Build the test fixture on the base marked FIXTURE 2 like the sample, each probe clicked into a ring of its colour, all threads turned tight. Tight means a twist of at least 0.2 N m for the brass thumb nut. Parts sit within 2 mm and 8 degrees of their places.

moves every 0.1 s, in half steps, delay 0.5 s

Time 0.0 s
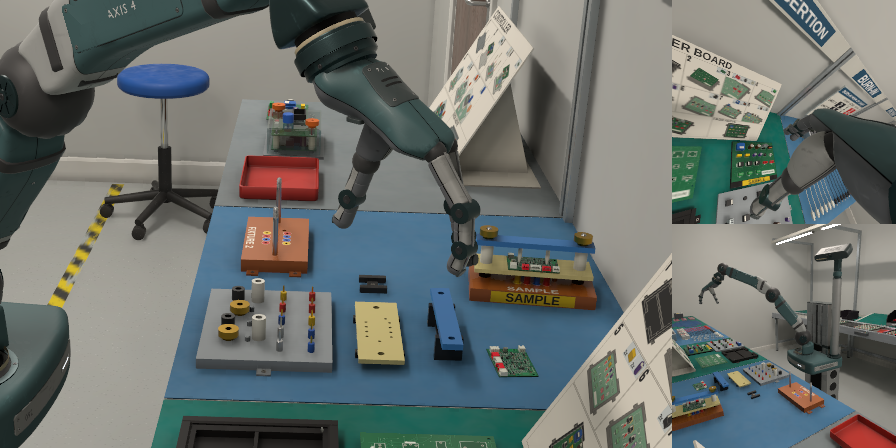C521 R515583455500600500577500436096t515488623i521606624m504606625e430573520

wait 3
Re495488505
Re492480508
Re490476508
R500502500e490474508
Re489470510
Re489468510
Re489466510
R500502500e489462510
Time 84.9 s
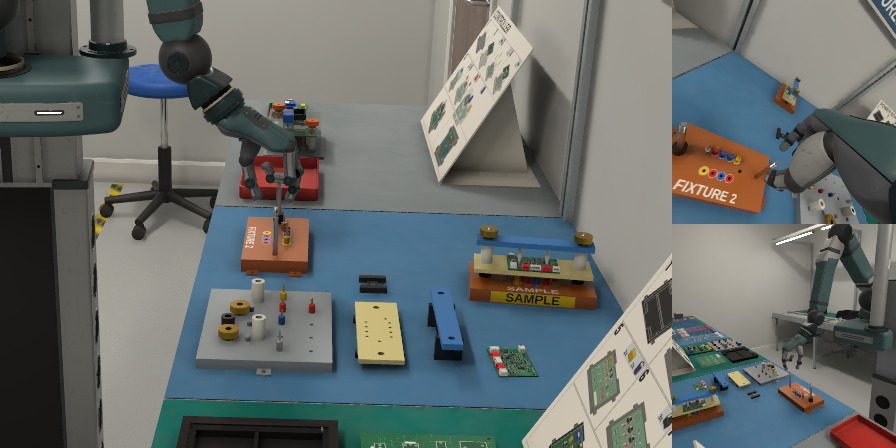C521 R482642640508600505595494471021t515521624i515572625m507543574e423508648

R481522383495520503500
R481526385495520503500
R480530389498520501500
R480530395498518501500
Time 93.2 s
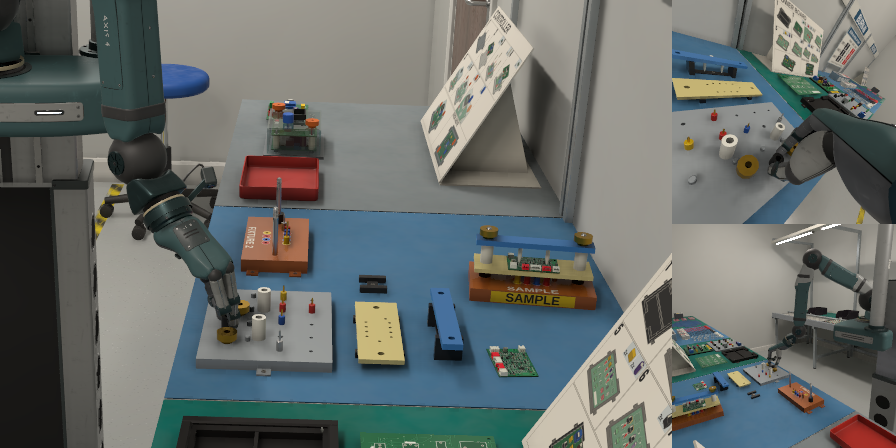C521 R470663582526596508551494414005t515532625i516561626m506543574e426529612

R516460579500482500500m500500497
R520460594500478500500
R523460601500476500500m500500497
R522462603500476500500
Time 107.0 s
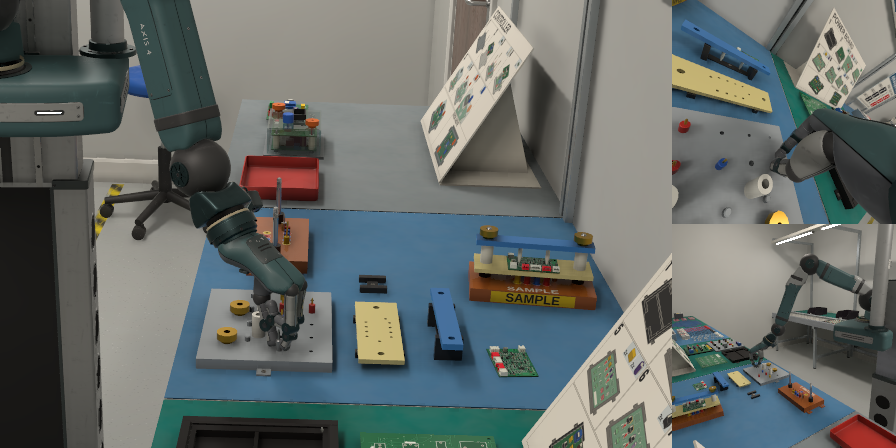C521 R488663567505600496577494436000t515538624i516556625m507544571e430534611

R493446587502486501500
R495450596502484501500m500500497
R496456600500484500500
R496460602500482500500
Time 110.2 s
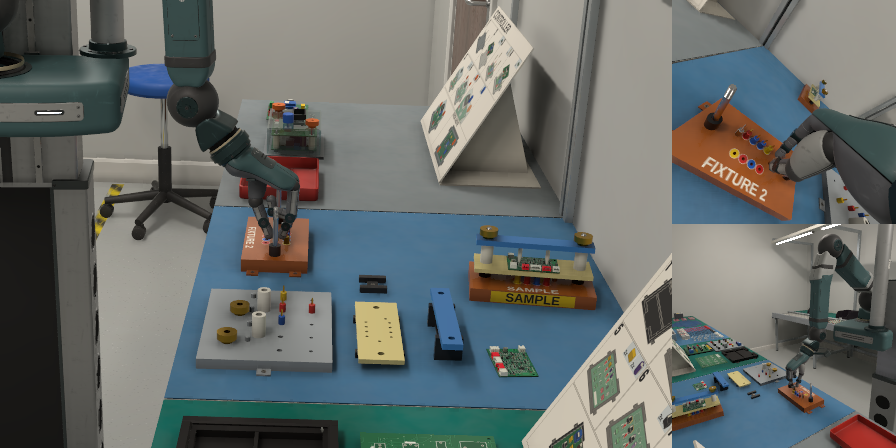C521 R483660650506600499599494489000t516537625i516556625m507544565e439522651

R500504500
R500510500
hold
hold
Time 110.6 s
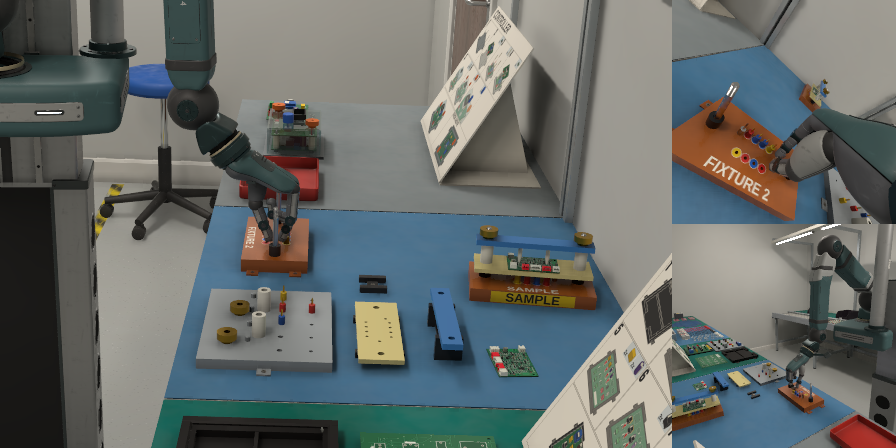C521 R483661650506600499599494489000t516537625i516556625m507544565e439523651

hold
Rt500504499i500496499
Rt500501500i500499500
Rt500499500i500501500
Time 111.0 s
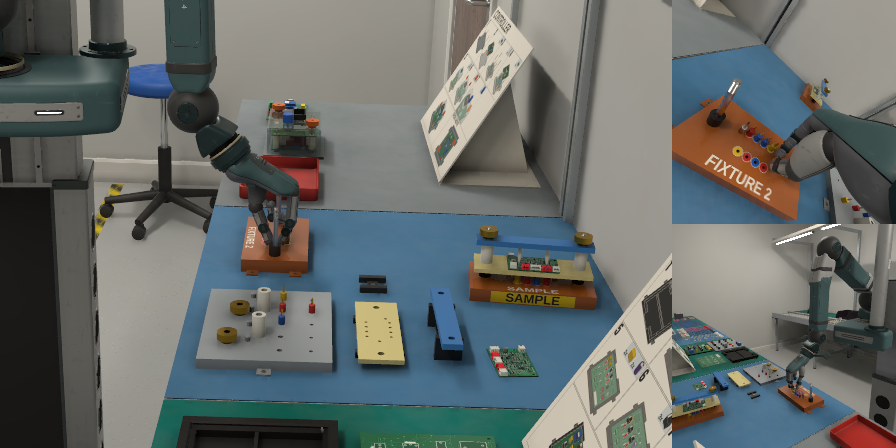C521 R483662650506600499599494489000t516537625i516556625m507544565e440524651

Rt500497500i500503500
Rt500495500i499505500
Rt500493500i499506500m500500502
Rt500493500
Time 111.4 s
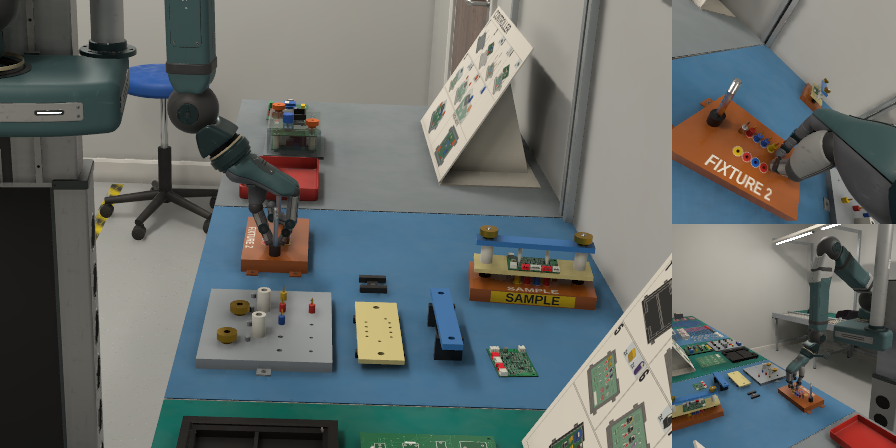C521 R483662650506600499599494489000t516537625i516557626m507544565e440524651

Rm500498505
hold
Rm500499504
Rt499499500
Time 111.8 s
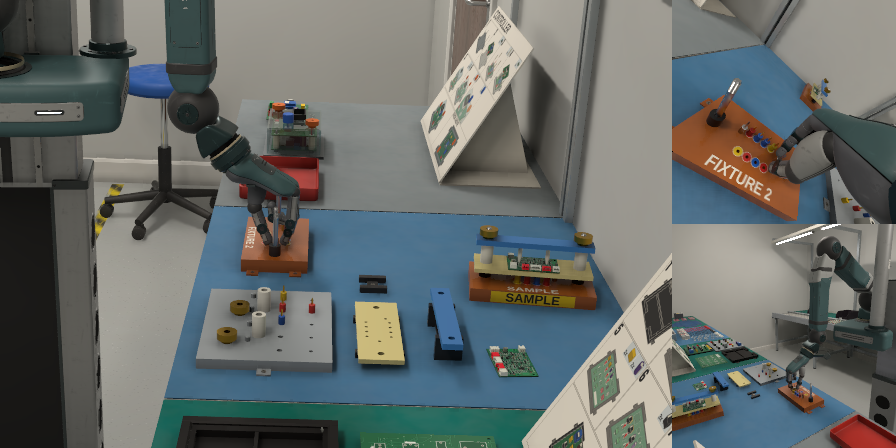C521 R483662650506600499599494489003t516534625i516560626m507544566e440524651

Rm500500502
R498496499m499501502
R498474499
R500448500t500501500
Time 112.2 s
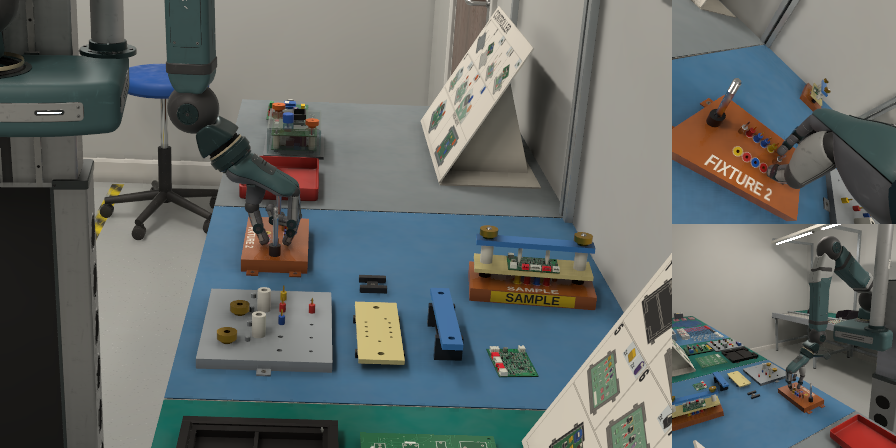C521 R483662650506600499599494489009t515529624i515564626m507542572e440524651

R501426496t500502500m500501501
R504414486500502500500
R509430457500510500500
R520456425500518500500
R527482406500522500500
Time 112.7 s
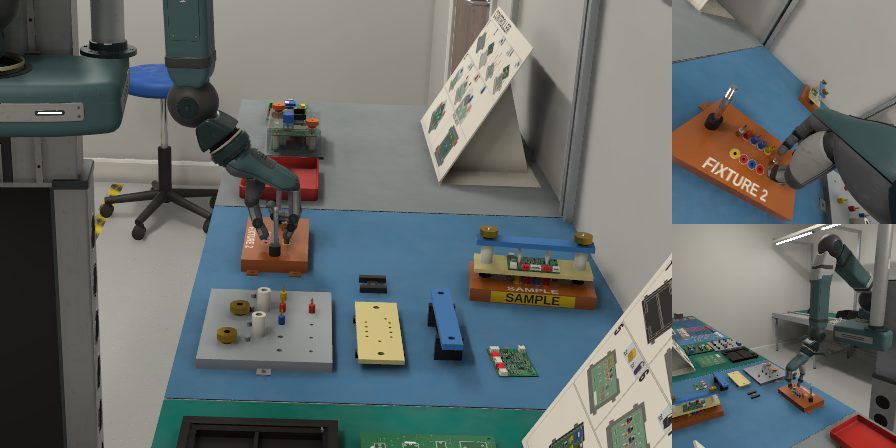C521 R483657650506600499599494489010t515528624i515564626m506543574e436519651

R528498402500522500500
R526508401500520500500
R525516399498520499500
R525524399498518499500
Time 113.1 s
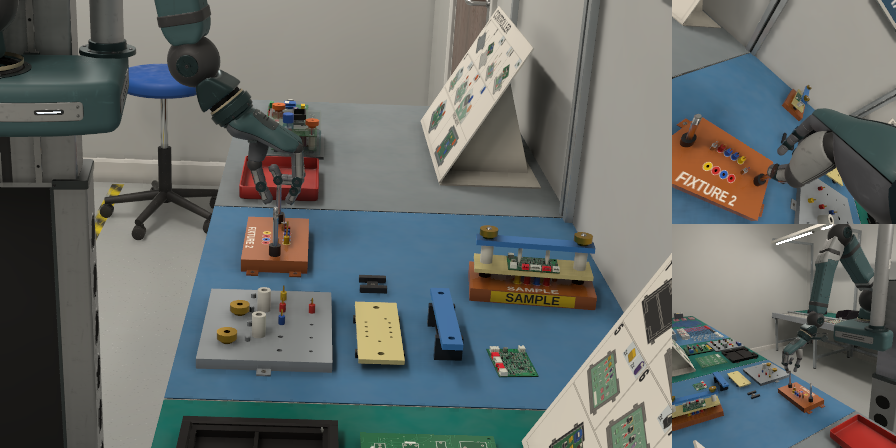C521 R485643644506600499598494484009t515530624i515564626m506544574e425509651

R524530401500518500500
R523540407500516500500
R521548414498514499500
R515558436498510499500
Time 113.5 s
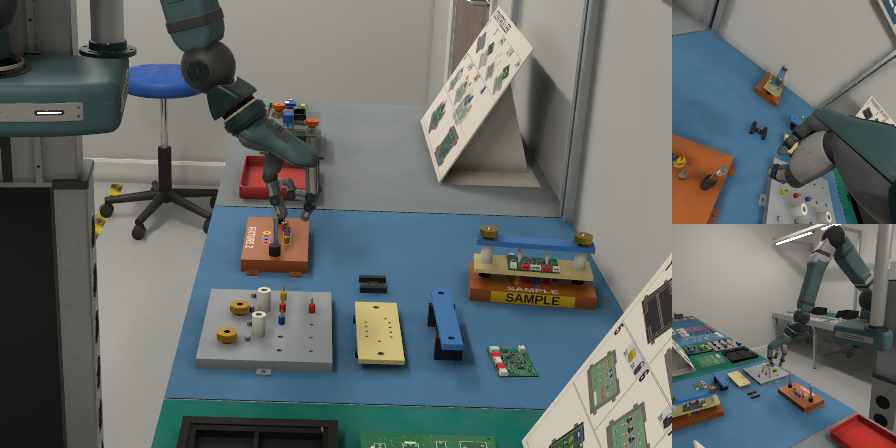C521 R491643623506600498595494468008t515530624i515564626m506544574e425511642

R506562460
R501554482499502498500
R500538494
R499520498
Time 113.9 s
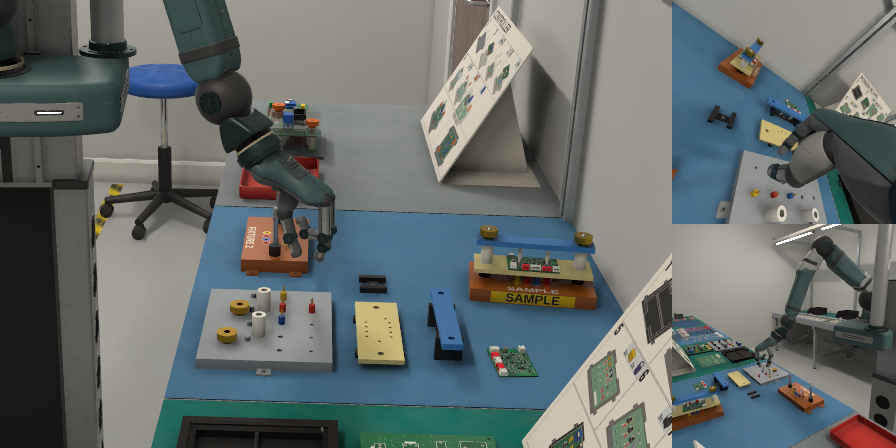C521 R497652601505600498589495455008t515530624i515564626m506544574e432522629

R498506499500500500500
hold
R500500500
Rt500505500i501493500
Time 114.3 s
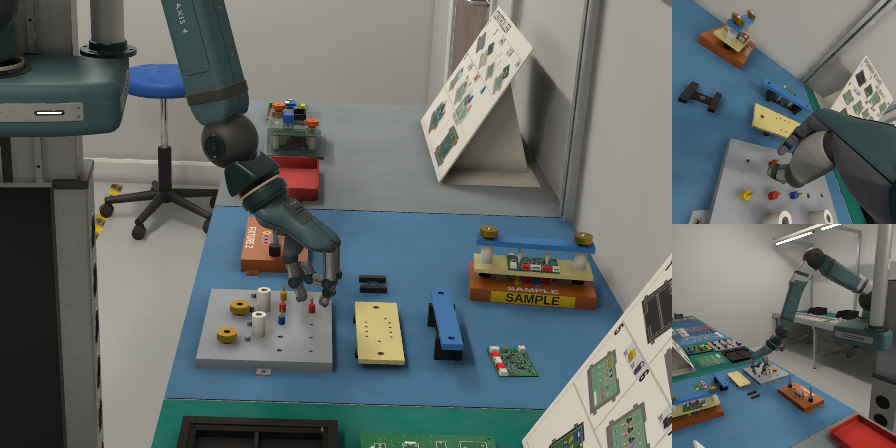C521 R498662596505600497588494453008t515530624i515564626m506544574e436530625

hold
Rt500505500i501493500
Rt500505500i500493500
Rt500505500i501493499
Rt500502499i500496498
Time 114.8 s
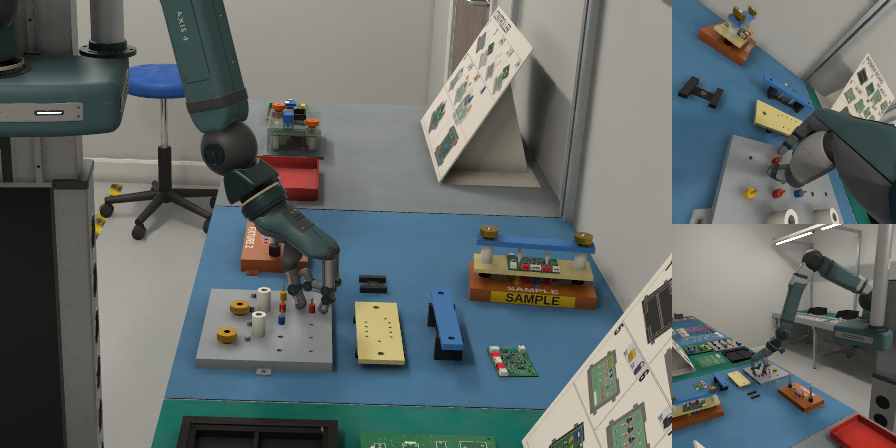C521 R498664596505600497588494453008t515530624i515564626m506544574e437532624

Rt501507497i502492496m500500498
Rt501512495i502489495m500500497
R500498500i502489496m500500497
R500484500m500500497
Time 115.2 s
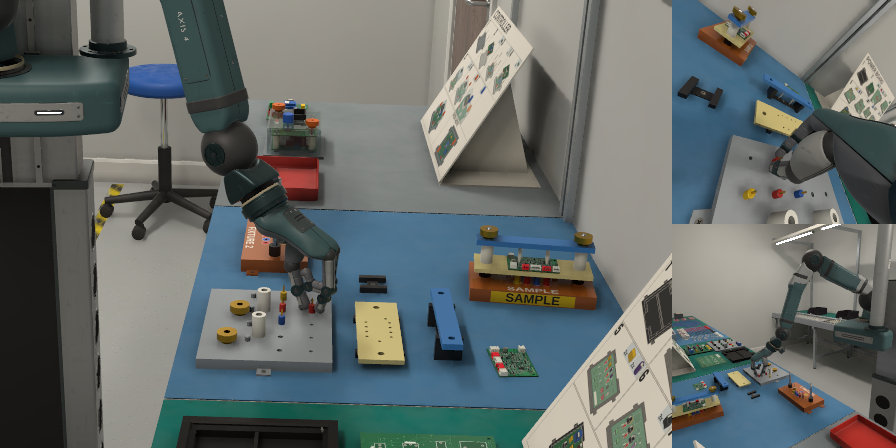C521 R498664596505600497588494453000t515535625i516557626m506544574e437532624

R497468503m500500497
R491458525500496500500t502511497i502488496m500500497
R483452547500492500500m500500497
R478446569500490500500
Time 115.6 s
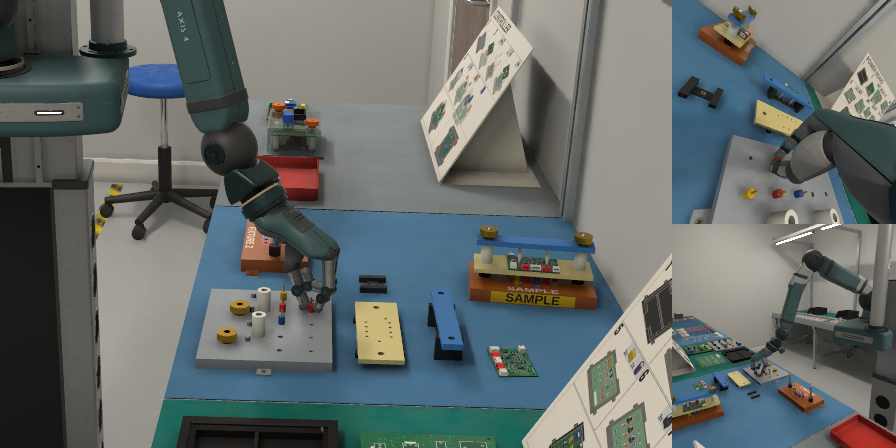C521 R498664596505600497588494453000t515536624i517555625m506544572e437532624

R475444580500486500500m500500497
R471448587500484500500
R470454591502484501500t503511496m500500497
R470458596501482502500
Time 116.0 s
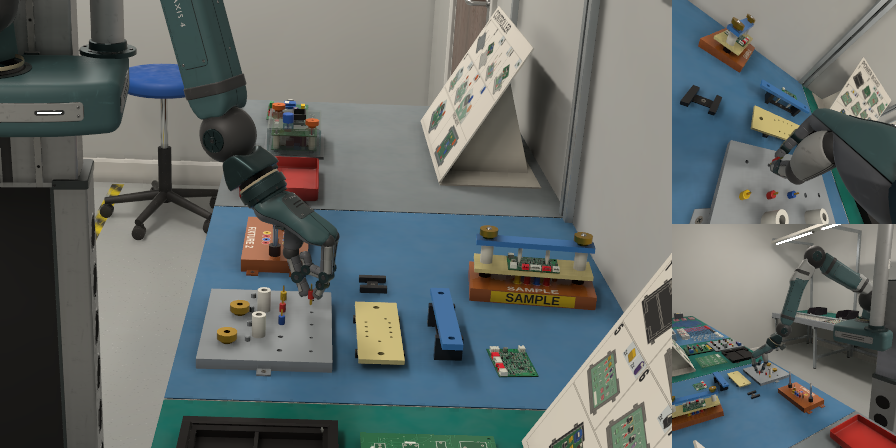C521 R497658598505600497588494454000t514537624i517555626m506544569e435527626

R470464598501480502500
R469474601502480501500m500501498
R469488601502478501500
R470516596500478500500
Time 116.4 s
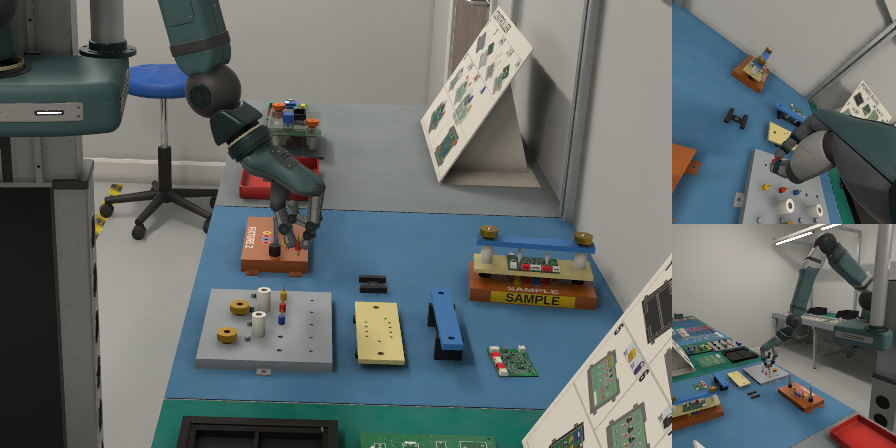C521 R492646614506600497592493463000t514536624i517555626m506544566e428515636

R474544588500480500500
R483570564502486501500
R493584535502492501500
R498574516
